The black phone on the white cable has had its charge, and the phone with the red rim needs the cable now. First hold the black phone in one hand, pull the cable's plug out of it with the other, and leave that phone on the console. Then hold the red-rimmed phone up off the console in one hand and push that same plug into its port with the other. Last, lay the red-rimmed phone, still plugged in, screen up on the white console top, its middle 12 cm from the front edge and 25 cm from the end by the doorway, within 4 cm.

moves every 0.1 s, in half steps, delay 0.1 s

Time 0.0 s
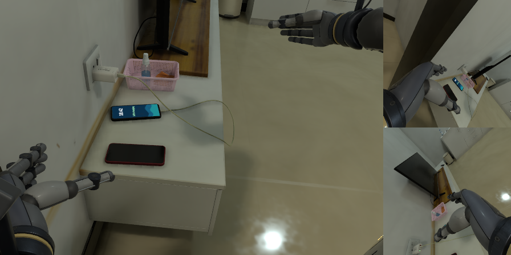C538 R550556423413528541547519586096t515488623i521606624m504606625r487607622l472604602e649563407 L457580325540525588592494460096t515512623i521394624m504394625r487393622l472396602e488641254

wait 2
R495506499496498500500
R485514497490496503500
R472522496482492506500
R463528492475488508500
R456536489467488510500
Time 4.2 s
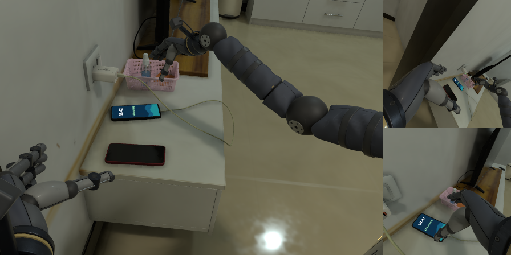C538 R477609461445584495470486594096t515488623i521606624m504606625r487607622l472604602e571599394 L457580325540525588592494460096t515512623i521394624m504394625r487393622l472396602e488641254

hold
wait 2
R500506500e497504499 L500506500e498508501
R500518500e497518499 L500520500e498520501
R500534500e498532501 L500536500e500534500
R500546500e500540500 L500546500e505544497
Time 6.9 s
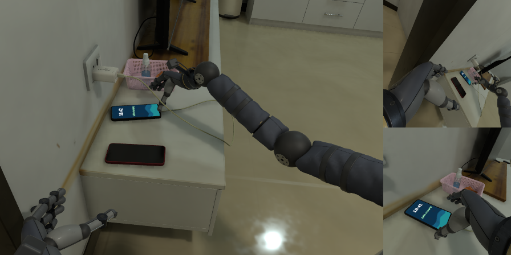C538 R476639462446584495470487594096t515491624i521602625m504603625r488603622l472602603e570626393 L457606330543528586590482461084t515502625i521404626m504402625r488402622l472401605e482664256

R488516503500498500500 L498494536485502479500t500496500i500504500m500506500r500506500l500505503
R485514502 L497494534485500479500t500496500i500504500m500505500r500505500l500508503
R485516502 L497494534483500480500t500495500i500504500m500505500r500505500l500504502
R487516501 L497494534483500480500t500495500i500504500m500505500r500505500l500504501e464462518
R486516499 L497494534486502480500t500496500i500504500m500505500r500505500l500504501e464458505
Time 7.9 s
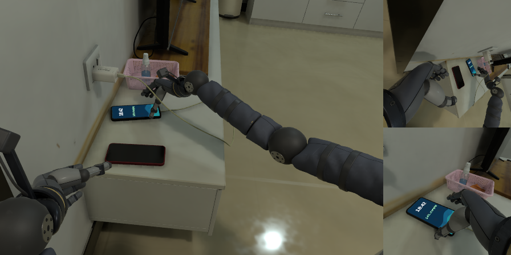C538 R470646462446584494469487594096t515491624i521602625m504603625r488603622l472602603e565621391 L456604347554531578577444469063t515492625i521414626m504414625r488413622l472412609e464644262

L499498503e496494500
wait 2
R500500500
R500502500
R500506500
R500510500
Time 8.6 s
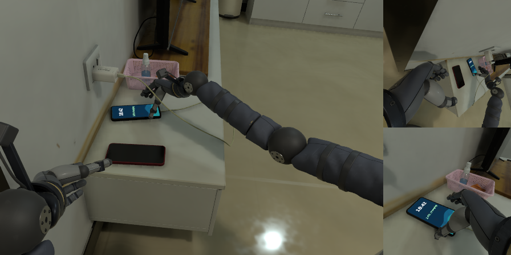C538 R470646462446584494469486594096t515491624i521602625m504603625r488603622l472602603e565621391 L456604347554532578576443470063t515492625i521415626m504414625r488413622l472412609e463643262

R500510500
R500510500
R500510500
R500510500
R500508500
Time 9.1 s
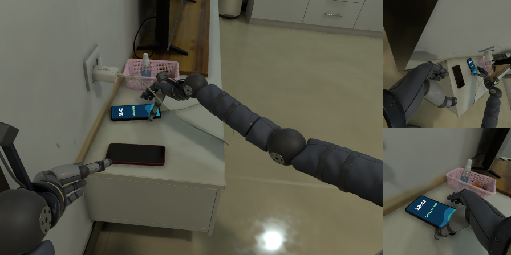C538 R470649462446584494469486594096t515491624i521602625m504603625r488603622l472602603e565622391 L456604347554532578576443470063t515492625i521415626m504414625r488413622l472412609e463643262

R500508500
R500510500
R500510500
R500512500
R499514498t499500500
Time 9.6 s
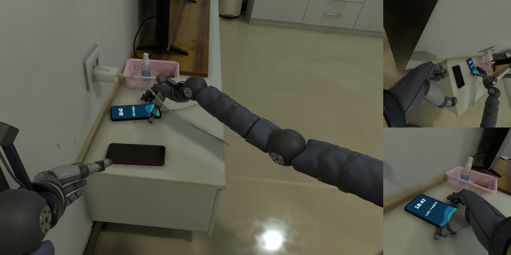C538 R470650462446584494469487594096t516491624i521602625m504603625r488603622l472602603e565622391 L456604347554532578576443470063t515492625i521415626m504414625r488413622l472412609e463643262

R499500498
hold
R500500500
hold
hold
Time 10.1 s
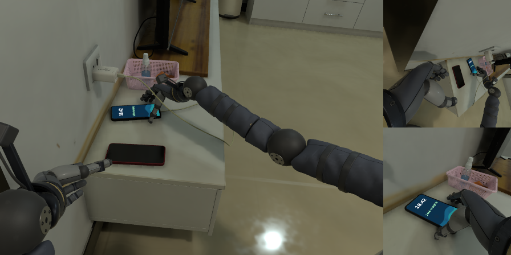C538 R470650462446584494469487594096t515491624i521602625m504603625r488603622l472602603e565622391 L456604347554532578576443470063t515492625i521415626m504414625r488413622l472412609e463643262

hold
Rt499508500i500492500m500492500r500492500l500497502
Rt499512500i500488500m500488500r500488500l500494503
R500502500t499510501i500492500m500494501r500495500
Rt500515501i500495500m500497500r500495500l501493503
Rt501536497i500484500m500490499
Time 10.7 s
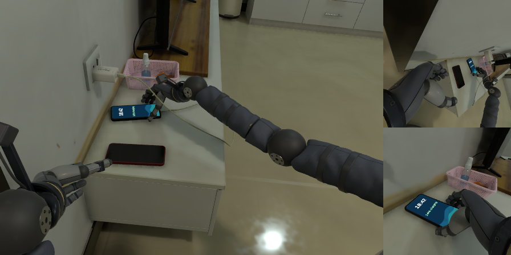C538 R470650462446584494469487594075t516502625i521591626m504594626r488594622l472595607e565623391 L456604347554532578576443470063t515492625i521415626m504414625r488413622l472412609e463643262

Rt503554487i499473498m500483498r500494500l500494502
Rt502551486i499476497m500482498r500491500
Rt500543486i500482495m500476497r501492501l500494502
Rt496534490i500495498r502493501
Rt493525493i500505501m502476498r503494501l501494502
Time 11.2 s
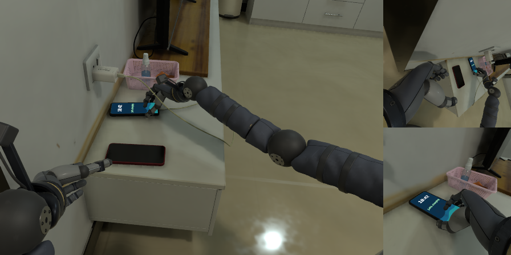C538 R469649462446584495469486594046t522517625i520560622m502597625r486599621l472591608e565623391 L456604347554532578576443470063t515492625i521415626m504414625r488413622l472412609e463643262

Rt491516497i500512503m502479499r503495501l501496501
Rt490508498i501513502m502481499r502497501l501499500
Rt492504499i501511501m502484499
Rt496505499i500507501r500499500l499499500
Rt500508499
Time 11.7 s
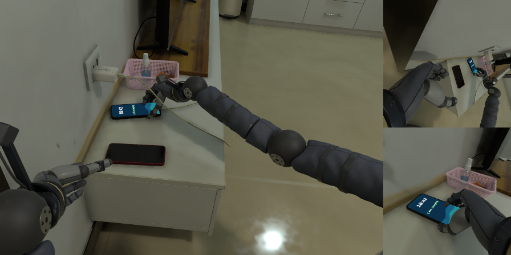C538 R470650462446584495469485594060t513510624i521577625m505593626r488598622l474590608e565623391 L456604347554532578576443470063t515492625i521415626m504414625r488413622l472412609e463643262

Ri500502500l498499501
R505504497t502507500i500502500m500488500r500499500
R521504497t501505500i500503500m499488500l499498501
R541504495497502499500l499500500
R557504494497504499500t501505500m499490499
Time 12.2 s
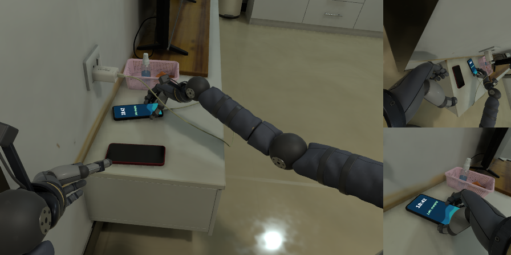C538 R474649461446584496469485594062t514509624i521580625m505592626r488597621l474589609e569629391 L456604347554532578576443470063t515492625i521415626m504414625r488413622l472412609e463643262

R567504491t501505500
R574504492498504501500i500501500e565558508
R574504492t501505500e568548509
R571504491497502499500e561538506
R565502492497502499500t500504500e553532504
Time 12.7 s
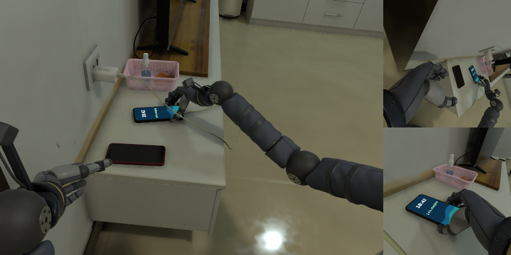C538 R494649459446584498473485595063t515508624i521581625m505591626r488597621l474589609e586644393 L456604347554532578576443470063t515492625i521415626m504414625r488413622l472412609e463643262

R557502494497502499500
R544502495497502499500
R523502496t501505500
Rt501504500i500501500l498502499
Rt501498501i500507501m500497500r500502500l498504499
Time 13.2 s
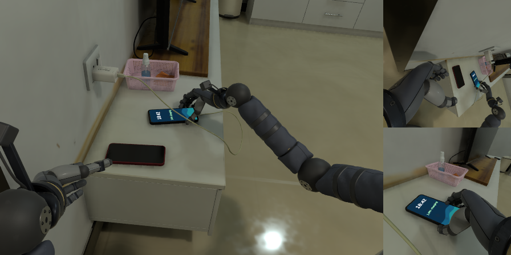C538 R502649458446584498474485595064t514507624i521582625m504591626r488597621l474589609e594648393 L456604347554532578576443470063t515492625i521415626m504414625r488413622l472412609e463643262

Rt501489501i500515501m500506500r500504500l498509496
Rt501485500i500515501m500511500r500505500l499509497
Rt500487498i500512499m499513499l499508497
Rt499491498i500506499m499507499l499507497
R500500500t499494498
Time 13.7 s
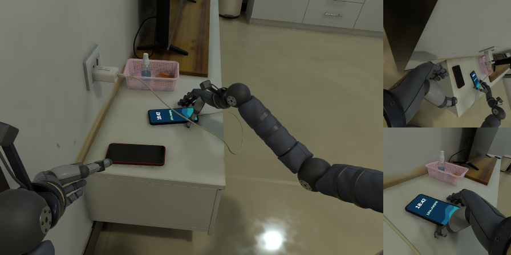C538 R502650458446584497474486596095t516492624i521600626m504603625r488602622l473599605e593648393 L456604347554532578576443470063t515492625i521415626m504414625r488413622l472412609e463643262

Rm500499500
Rt499500500m500499500
hold
Rt500502501
R498498501501500497500t500502501
R494498501500502488500
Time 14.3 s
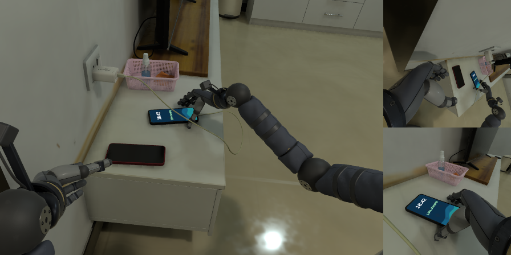C538 R502650458446584497474486595096t515490624i521602625m504603625r488602622l472602604e593648393 L456604347554532578576443470063t515492625i521415626m504414625r488413622l472412609e463643262

R489498502501504481500
R487496501499504475500
R484496500499504470500
R482496501501504467500
R482496501500506465500
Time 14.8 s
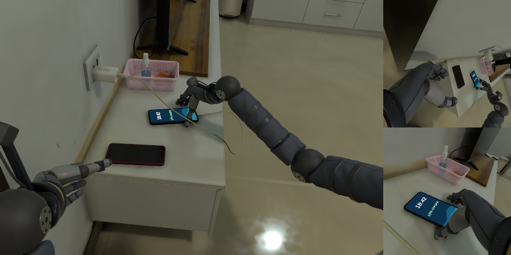C538 R499650459465594499474492596096t515491624i521602625m504603625r488602622l472602604e583638396 L456604347554532578576443470063t515492625i521415626m504414625r488413622l472412609e463643262

R482496501501506467500
R484496500501504469500
R487498501501504474500
R491496501501502481500
R496498500501500490500
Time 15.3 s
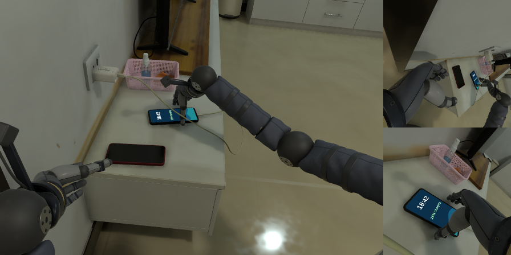C538 R496649459493600501477498597096t515491624i521602625m504603625r488602622l472602604e571624395 L456604347554532578576443470063t515492625i521415626m504414625r488413622l472412609e463643262

hold
hold
R500500500
R500504500
R500506500
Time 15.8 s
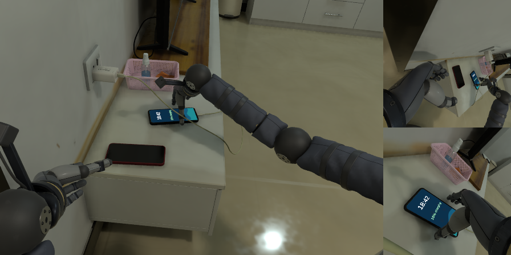C538 R496649459496600501477498597096t515491624i521602625m504603625r488602622l472602604e570624394 L456604347554532578576443470063t515492625i521415626m504414625r488413622l472412609e463643262

R500508500
R500508500
R500510500
R500510500
R500510500
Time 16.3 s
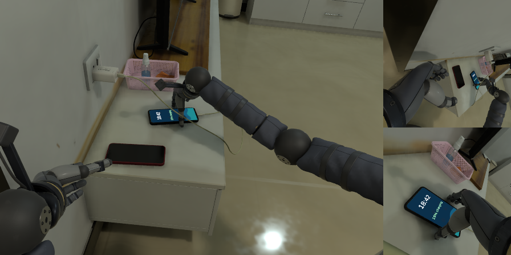C538 R496652459495600501477498597096t515491624i521602625m504603625r488603622l472602604e571625394 L456604347554532578576443470063t515492625i521415626m504414625r488413622l472412609e463643262

R500500500
hold
hold
Rt500501500
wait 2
Rt500502501i500501500m500499501r500499500l500501500
Rt500507501i500497500m500494500r500495500l500498501
Ri500497500m500495500l500497502
Rm500495500r500495500l500495502
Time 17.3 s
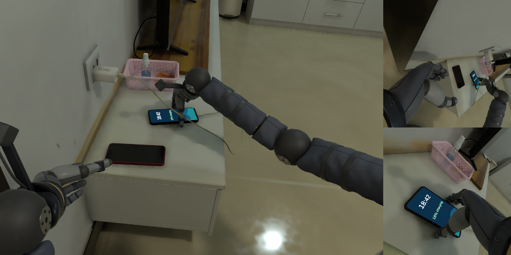C538 R496652459496600501477498597087t515496625i521597627m504598625r488598621l472599605e571625394 L456604347554532578576443470063t515492625i521415626m504414625r488413622l472412609e463643262

Rt500504500m500495500r500495500l500496502
Rt500504500m500495500r500495500l500499501
Rt500504500i500508498m500495500r499495500l500495502
Rt500505500i500509498m500495500r499495500l500496502
Rt500505500m500495500r500495500l500495502
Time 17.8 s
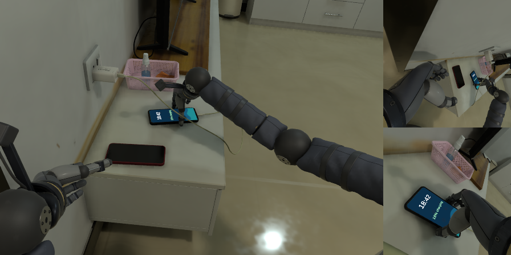C538 R496651459496600501477498597082t515499624i521601626m504592625r487591621l473591609e571625394 L456604347554532578576443470063t515492625i521415626m504414625r488413622l472412609e463643262

Rt500501500m500495500r500499500l500495501
Rt500514501i500496501m500497500r500502500l500503499
Rt502537497i500484503m500491499
Rt504557488i500473503m501485498
Rt504558484i500475501m501480497r501492500
